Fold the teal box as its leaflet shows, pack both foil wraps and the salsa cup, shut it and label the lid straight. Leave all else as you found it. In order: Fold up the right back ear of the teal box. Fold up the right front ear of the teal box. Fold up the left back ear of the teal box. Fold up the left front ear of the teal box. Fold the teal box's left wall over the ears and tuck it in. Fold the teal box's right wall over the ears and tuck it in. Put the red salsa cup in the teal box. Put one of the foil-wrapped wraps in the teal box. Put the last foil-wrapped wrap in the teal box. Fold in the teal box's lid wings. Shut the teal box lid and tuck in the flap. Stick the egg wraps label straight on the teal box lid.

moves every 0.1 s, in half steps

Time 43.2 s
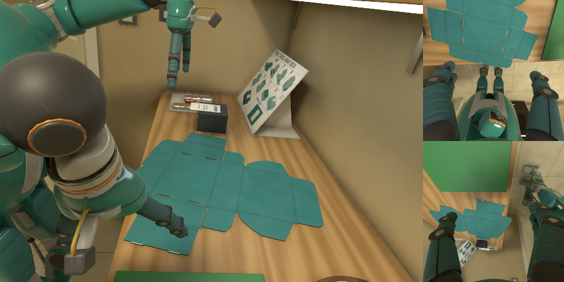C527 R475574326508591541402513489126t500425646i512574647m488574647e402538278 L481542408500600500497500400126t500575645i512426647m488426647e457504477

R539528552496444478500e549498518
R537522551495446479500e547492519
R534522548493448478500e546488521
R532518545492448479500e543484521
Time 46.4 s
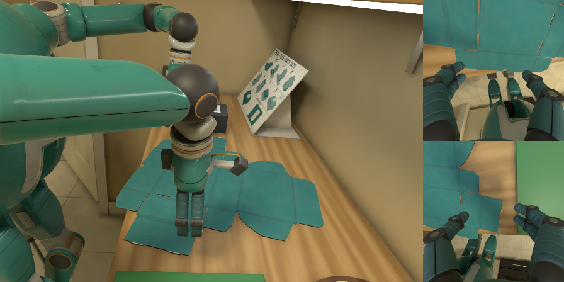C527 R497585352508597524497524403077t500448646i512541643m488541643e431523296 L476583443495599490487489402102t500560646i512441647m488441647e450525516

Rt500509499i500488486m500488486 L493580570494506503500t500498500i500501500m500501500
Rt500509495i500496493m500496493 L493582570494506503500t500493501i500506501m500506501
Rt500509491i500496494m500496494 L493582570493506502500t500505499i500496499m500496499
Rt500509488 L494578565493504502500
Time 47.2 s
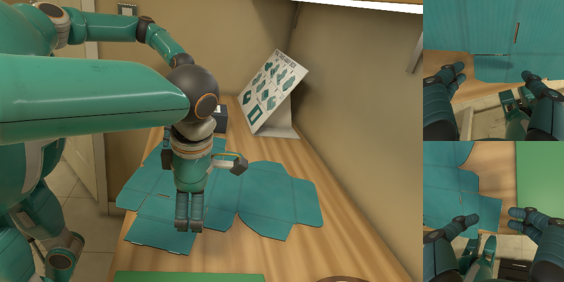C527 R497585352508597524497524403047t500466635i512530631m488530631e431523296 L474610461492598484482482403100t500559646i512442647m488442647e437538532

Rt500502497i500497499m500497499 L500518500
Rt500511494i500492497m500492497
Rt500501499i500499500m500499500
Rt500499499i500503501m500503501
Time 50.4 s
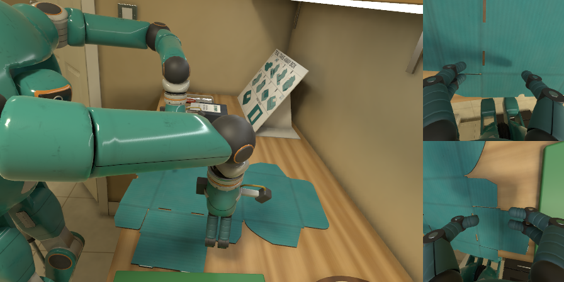C527 R510602362503596528494529404045t500468630i512531631m488531631e445535310 L479607433504599490494490401099t500560646i512445647m488442646e455540507

R532554524 L562508430513502480500
R513536512 L551514441511502483500
R503524506 L530520465505500488500
R500522503 L509526490501500496500
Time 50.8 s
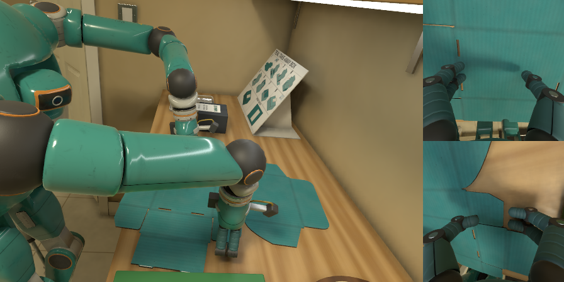C527 R516613367502595531493531405045t500468630i512531631m488531631e449542317 L493610419517599499492500400100t500559646i512442646m488442646e460541491

R499514501 L500532503
L500530503
R499508501 L500524500
L500522503
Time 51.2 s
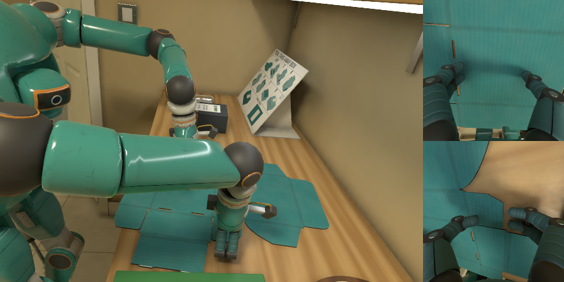C527 R516614367503595531493531405045t500468630i512530630m488530630e449542317 L493613419518598500492501400101t500559645i512442646m488440645e460543489

Lm500503502
Rm500502501
R500506503i500502501
R502506510 Lm500504502
R505504518m500503502
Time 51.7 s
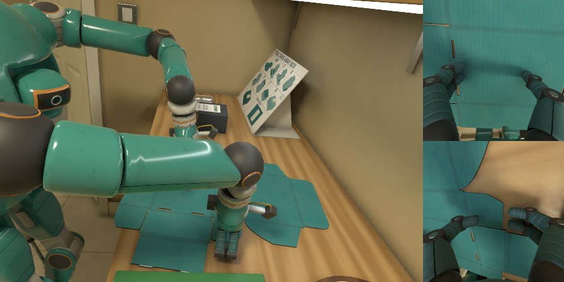C527 R516614367503595530493530405045t500468629i512531630m488531630e449542318 L493613419518598500492501400101t500559645i512442646m488440645e460543489

R505504524 Lm500505503
R505502521
R505498513i500501502m500502502 Lm500506503
R503492508m500500502
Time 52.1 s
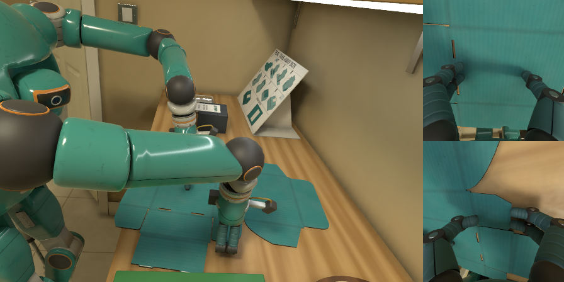C527 R516614370502595530493530405048t500468629i512533631m488533631e450542320 L493613418518598500492502400101t500559645i512442646m488440646e461543489

R505486507504498501500 Lm500507502
R505480507506498500500i500497500m500498501
R505474510507500498500i500496499m500497500
R503472511508500500500i500495499m500496499 Lm500507502
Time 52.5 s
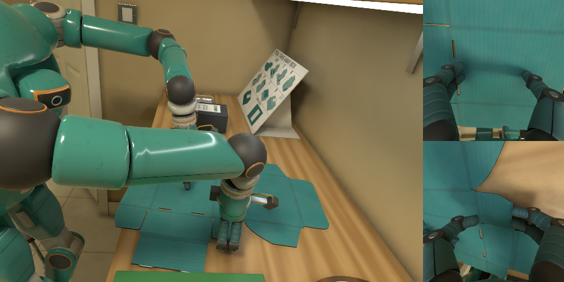C527 R516610371502594533493533406050t500468630i512535632m488535632e450541319 L493613419518598500492502400101t500559645i512442646m488440646e461543489

R503472514508500500500i500494498m500495499 Lm500508502
R504474517508500500500i500493498m500494498
R502474521510500498500i500493497m500493498
R502476524508498500500i500493498
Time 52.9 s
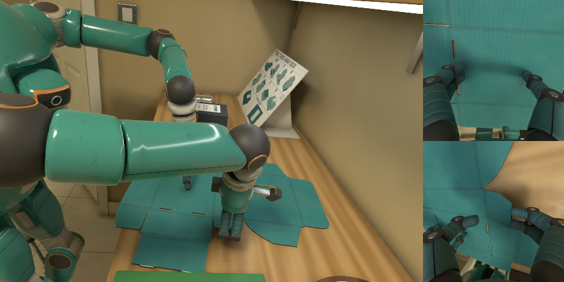C527 R517605372503593538493538408048t500468630i512533631m488533631e449540317 L493613419518598500493502400101t500560645i512442646m488440646e461543489

R502480527506498500500m500493499 Lm500509502
R501484528i500494499
R503486530503500500500
R503488532i500497500 Lt500499500m500510502
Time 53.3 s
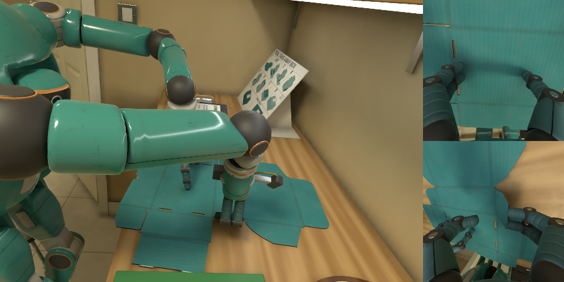C527 R517600376503592540494540408043t500468629i512528629m488528629e450538318 L493613419518598501493502400101t500560645i512442646m488441646e461543489

R504490534i500499501m500499502
R503492535i500501501m500501502 Lt500498501
R503496535i500503502m500503503
R503498538i500504502m500504503 Lm500510503
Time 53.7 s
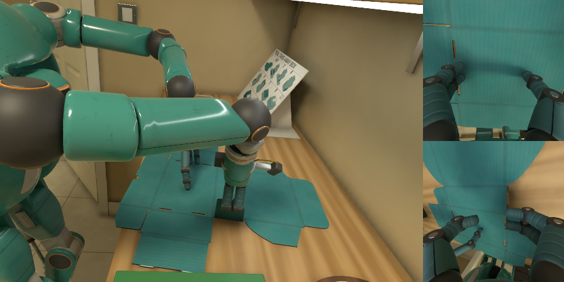C527 R517597383503592540494540409041t500468630i512526629m488526629e452537322 L493613419518598500493502400102t500560645i512442646m488441646e461543489

R505504542i500504502m500505503
R506512546499500501500i500505502m500505503
R506526549493500502500i500505502m500506503 Lm500511502
R505540551487500502500i500506502m500507503 Lt500497500m500511502
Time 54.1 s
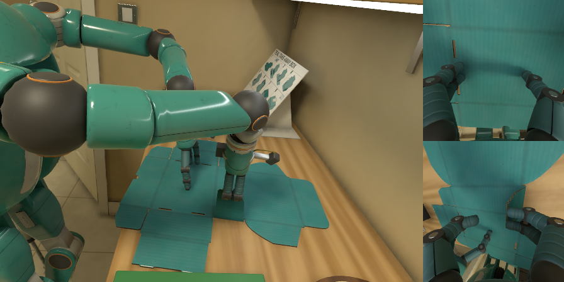C527 R518598393502593538494538408044t500468630i512529631m488529631e455537330 L493613419518598501493502400101t500560646i512442646m488441647e461542489

R505546548484500499500i500503500m500505501
R506548541484500499500i500500499
R505550527489500500500
R504544517m500500499 Lm500512502
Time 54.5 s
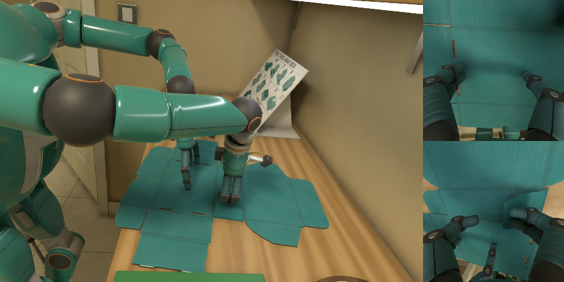C527 R518609401502596528494528404047t500468629i512532631m488534632e458541342 L493613419518598501493502400101t500560645i512442646m488441647e461542489

R502526507m500499499
hold
Rm500499500 Lt500496501
Rm500498500
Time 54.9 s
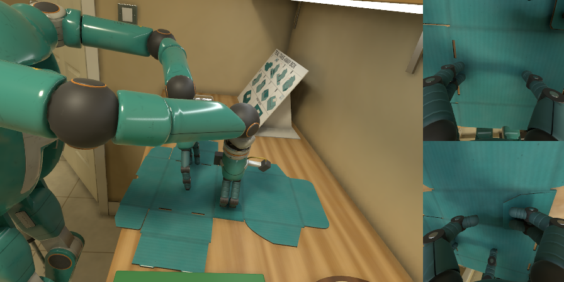C527 R518611402502596527494527404047t500468630i512532631m488533630e458542343 L493613419518598501493502400101t500560645i512442646m488441647e461542489

R499498499 Lm500513502
R487470485504500501500
R469442469508500500500m500499500e484456426
R442450460e474454405 Lt500495501
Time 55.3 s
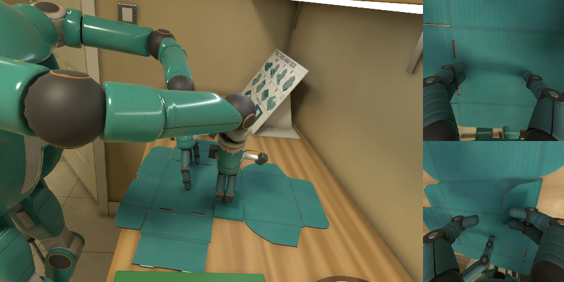C527 R513603397503595531494531405046t500468629i512532631m488531630e456537335 L493613419518598501493502400101t500560645i512442646m488441646e461542489

R419480455
R410506453 Lm500513502
R410514453 Lt500495501
R410518453 Lm500514502
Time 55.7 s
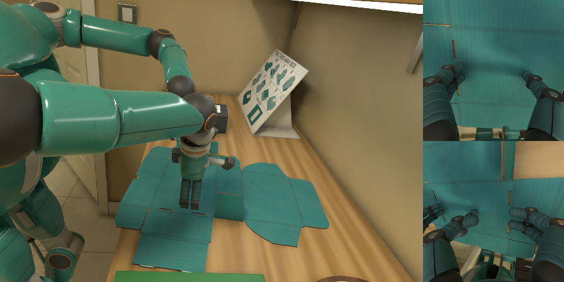C527 R494604387503595530494530405046t500468629i512532631m488531630e448532314 L493613419518598500493502400101t500560646i512442646m488441646e461542489

R412518451
R412520451
R412522451502500504500 Lt500494501
R412520451e440488442
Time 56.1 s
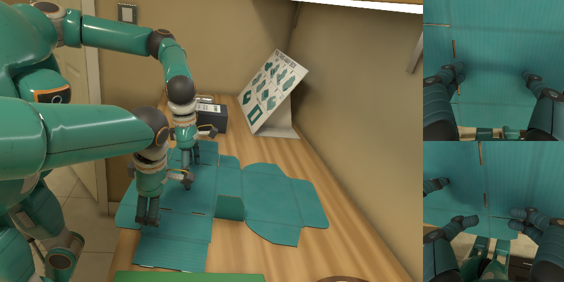C527 R474608375502595531493531405046t500468629i512532631m488531630e436531299 L493613419518598500493502400101t500560646i512442646m488441646e461542489

R417520454 Lm500515502
R448522471
R478526491
R499524501
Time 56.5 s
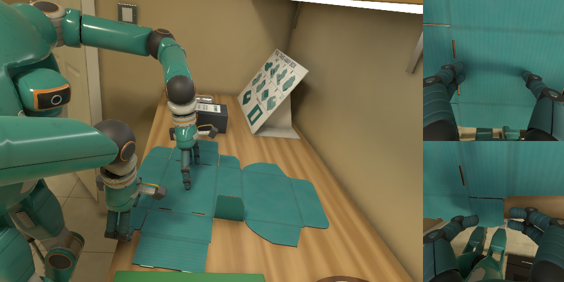C527 R464613370502595531493531405046t500468629i512532631m488531630e428530292 L493613419518598500493502400101t500560646i512442646m488441646e460542489

R503524503
R501516501500500500500 Lm500516502
R501506501 Lt500494500
Rm500501501
Ri500500501
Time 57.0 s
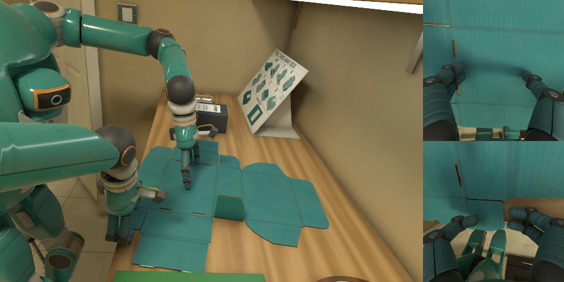C527 R464614370502595530493531405045t500468629i512531630m488530630e428532292 L493613419518598500493502400100t500559645i512442646m488441646e460542489

hold
R503504508 Lt500495501
R502504515
R502502518i500501502m500502502
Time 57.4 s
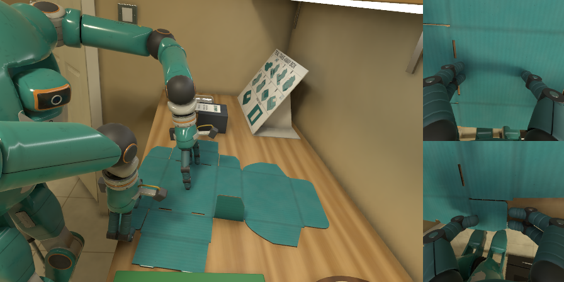C527 R464614372502595530493530405045t500468629i512530630m488530630e429532293 L493613419518598500493502400100t500558645i512442646m488441646e460542489

R502500518 Lm500517503
R503496511
R503492506503498500500 Lt500496501
R503488506i500497500m500498500
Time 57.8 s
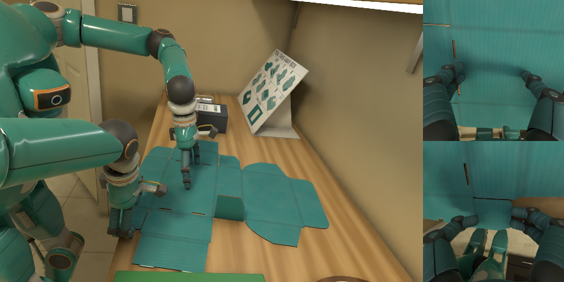C527 R464613374502595531494531405049t500468629i512534632m488534632e430532294 L493613419518598501493502400100t500558645i512442646m488441647e460542489

R503482506506500500500
R503478508508500500500i500496499m500497499
R505476510508500500500i500495498m500496499
R505474513508498500500i500494498m500495498
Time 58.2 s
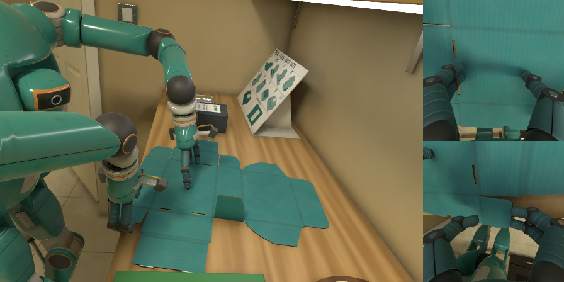C527 R464608374502594535493535406049t500468630i512534632m488534632e429530292 L493613419518598501493502400099t500558646i512442646m488441647e460542489

R504474517508498500500i500494498 Lt500497501m500518502
R504474520510500498500i500493498m500494498
R505478521510500498500
R505480524
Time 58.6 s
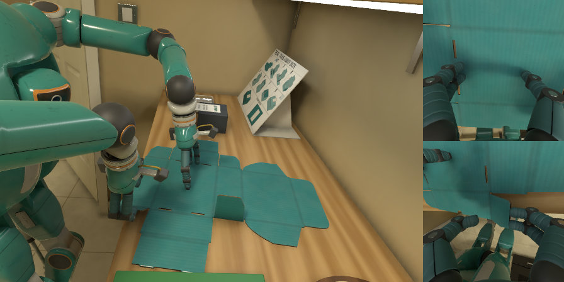C527 R464603377503592540493540408046t500468629i512531630m488531629e427529291 L493613419518598500493502400100t500558646i512442646m488441647e460542489

R505482527m500495500e515490511 Lt500497501
R505486530i500496500e518490513
R505488530m500498501
R507490531i500499501m500500502 Lt500497500
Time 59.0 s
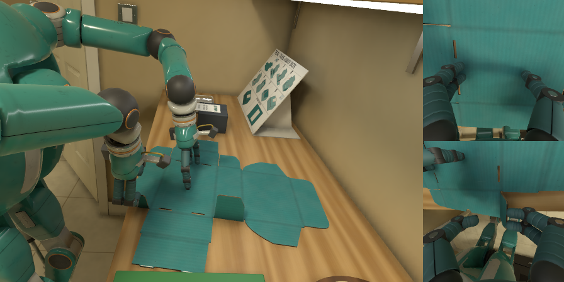C527 R465599382503592540494540408042t500468629i512527629m488527628e430526294 L493613419518598500492502400100t500559646i512442646m488442647e460542490

R506492532i500500502
R506494535i500502502m500503503
R506496538i500503502m500504503
R507502542i500504502m500505503
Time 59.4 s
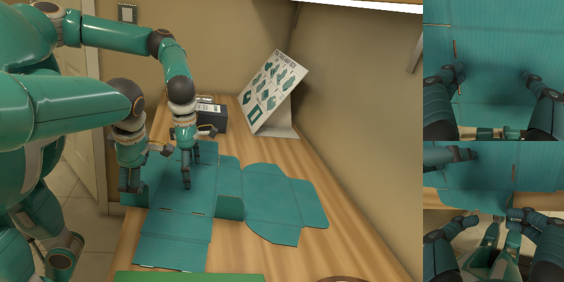C527 R465597389503592540494540409042t500468630i512527630m488527630e434526298 L493613419518598501493502400100t500559645i512442646m488442647e461542489

R507510545499500501500i500504502m500506503 Lt500497501
R508524548493500502500i500505502m500506503
R506538549487500502500m500507503
R506546549486500501500m500504501e549512567
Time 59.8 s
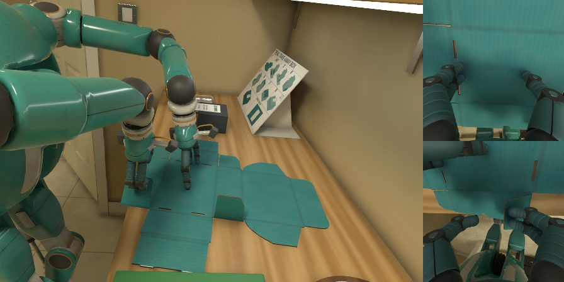C527 R466602400502594534493534406047t500468630i512532631m488533632e444529308 L493613419518598501493502400100t500559646i512442646m488442647e461542489

R506550541484500499500i500501500m500501499
R504548528489500500500i500499499m500499499
R504542517i500499499m500499499
R503526506m500498499 Lt500497500
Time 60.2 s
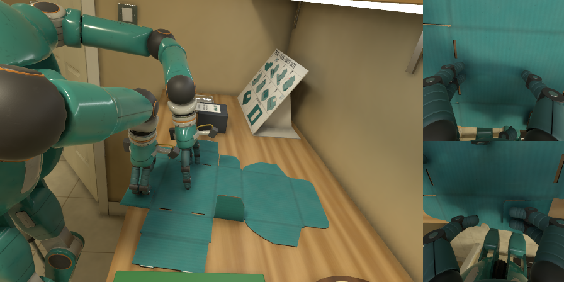C527 R466612405502596527493527404046t500468630i512531631m488532631e450533319 L493613419518598501493502400100t500559646i512442646m488442647e460542489

R501510501
hold
Rm500499500
R504496498
R518468481506500500500
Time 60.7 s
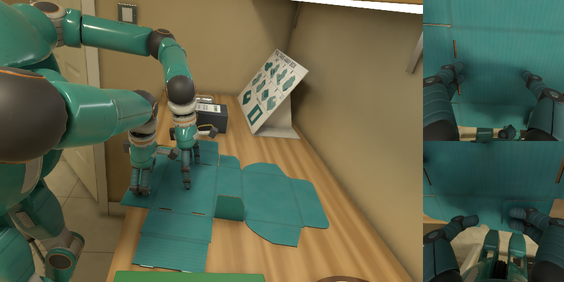C527 R466612405502596527493527404046t500468629i512531630m488531630e450533319 L493613419518598501493502400100t500559645i512442646m488442647e460542489

R535440462507500498500t500498502i500504504m500503504 L500520503t500494500i500505500m500513500
R557452450t500494508i500514516m500512515 L505500510493500502500t500487500i500512500m500514500
R569480449t500484515i500516515m500515515 L511480518492502503500i500513500m500513500
R551496465497500500500t500477513i500518510m500519510 L521478525490502505500t500491500i500512496m500513494
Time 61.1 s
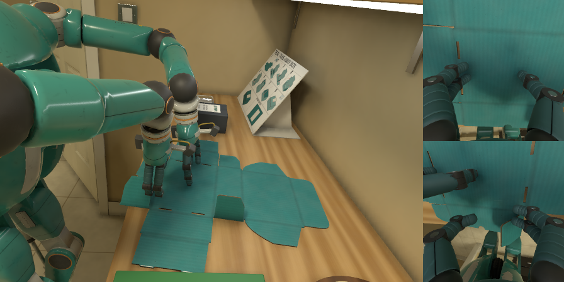C527 R477602395502595530494531405064t500462637i512543643m488542642e446530311 L494611421516599499492500400080t500550645i512451646m488454647e460542492

R523500483494500497500t500480508i500514503m500513504 L525488529490500505500t500495500i500512490m500512487
R508506494491500498500i500511501m500511501 L525502532490500505500t500497499i500514485m500512485
R506508497491500498500t500496500m500507501 L527506530490500505500t500495495m500504493
R506508497491502498500t500498499 L530506530492500506500t500492491i500504493m500503495
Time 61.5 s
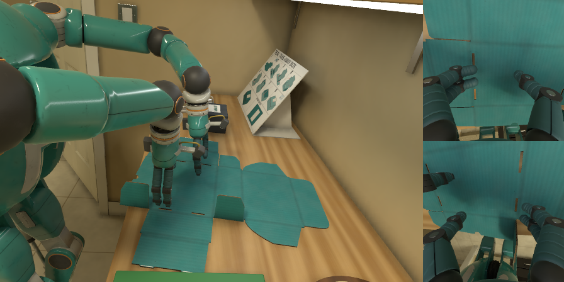C527 R481602393504597526494526404098t500442646i512557646m488556646e446529313 L500609427513599492492493401060t500544644i512468633m488467633e458542499

R504508496490502496500t500499500i500501500 L528506529492502506500t500489487i500501498
R501508496490500496500 L527506530492502506500t500488493i500502499m500503498
R503508497491500498500 L527506530492500506500t500487499i500509497m500509496
R504508496491500498500 L527504530492500506500t500502502i500500499m500500499
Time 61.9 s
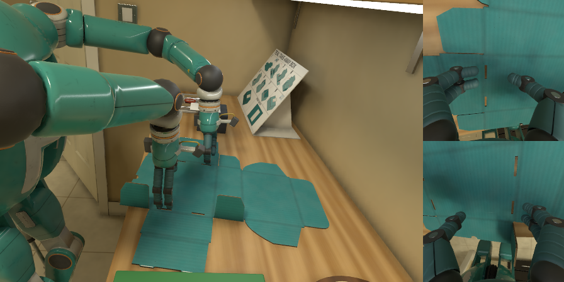C527 R482604392507598519494519402100t500441645i512558646m488558647e448528315 L506610434509599485492486401043t500530634i512471630m488470631e457543502

R504508496491500498500 L527506530492500506500t500502495i500498500
R504506496491502498500 L528506529492500506500m500496501
R504506496491502498500 L527506527492500506500
R504506496491500498500 L525506529492500506500
